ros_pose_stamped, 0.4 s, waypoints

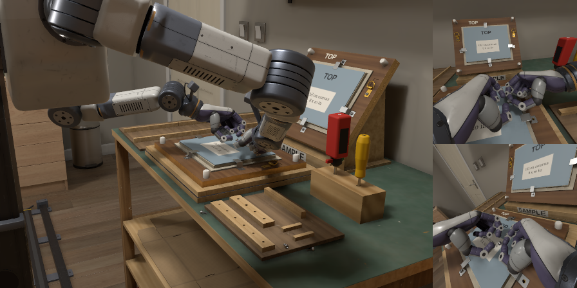R 530 102 97, -36 76 -54, 91 42 0, 0, tips 18 39 106, 19 52 108, 7 45 65, -10 42 58, -22 41 52. L 528 112 110, 26 -56 -79, -97 -15 -21, 5, tips 17 -32 106, 18 -61 108, 7 -44 74, -10 -41 66, -21 -39 59. Base. Camera -82 -974 493, 43 85 -30, 89 -45 0
right_pose: {position: {x: 0.5298, y: 0.1025, z: 0.0971}, orientation: {x: -0.472, y: -0.741, z: -0.256, w: 0.403}}
right_gripper: {position: 0.0000}
right_thumb: {thumb_x: 0.0177, thumb_y: 0.0385, thumb_z: 0.1060}
right_index: {index_x: 0.0194, index_y: 0.0525, index_z: 0.1077}
right_middle: {middle_x: 0.0066, middle_y: 0.0445, middle_z: 0.0647}
right_ring: {ring_x: -0.0102, ring_y: 0.0415, ring_z: 0.0577}
right_little: {little_x: -0.0216, little_y: 0.0411, little_z: 0.0519}
left_pose: {position: {x: 0.5276, y: 0.1124, z: 0.1097}, orientation: {x: 0.696, y: -0.641, z: 0.300, w: 0.124}}
left_gripper: {position: 0.0051}
left_thumb: {thumb_x: 0.0170, thumb_y: -0.0324, thumb_z: 0.1061}
left_index: {index_x: 0.0179, index_y: -0.0613, index_z: 0.1081}
left_middle: {middle_x: 0.0067, middle_y: -0.0437, middle_z: 0.0742}
left_ring: {ring_x: -0.0099, ring_y: -0.0407, ring_z: 0.0656}
left_little: {little_x: -0.0210, little_y: -0.0394, little_z: 0.0594}
base: {forward: 0.0000, left: 0.0000, turn_left: 0.000}

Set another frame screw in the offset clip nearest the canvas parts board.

right_pose: {position: {x: 0.5297, y: 0.1027, z: 0.0969}, orientation: {x: -0.472, y: -0.741, z: -0.256, w: 0.403}}
right_gripper: {position: 0.0005}
right_thumb: {thumb_x: 0.0184, thumb_y: 0.0418, thumb_z: 0.1040}
right_index: {index_x: 0.0199, index_y: 0.0489, index_z: 0.1052}
right_middle: {middle_x: 0.0066, middle_y: 0.0446, middle_z: 0.0647}
right_ring: {ring_x: -0.0099, ring_y: 0.0413, ring_z: 0.0580}
right_little: {little_x: -0.0212, little_y: 0.0407, little_z: 0.0520}
left_pose: {position: {x: 0.5292, y: 0.1060, z: 0.1084}, orientation: {x: 0.699, y: -0.642, z: 0.291, w: 0.123}}
left_gripper: {position: 0.0057}
left_thumb: {thumb_x: 0.0172, thumb_y: -0.0318, thumb_z: 0.1062}
left_index: {index_x: 0.0178, index_y: -0.0612, index_z: 0.1080}
left_middle: {middle_x: 0.0066, middle_y: -0.0438, middle_z: 0.0740}
left_ring: {ring_x: -0.0100, ring_y: -0.0408, ring_z: 0.0652}
left_little: {little_x: -0.0215, little_y: -0.0394, little_z: 0.0587}
base: {forward: 0.0000, left: -0.0001, turn_left: 0.000}
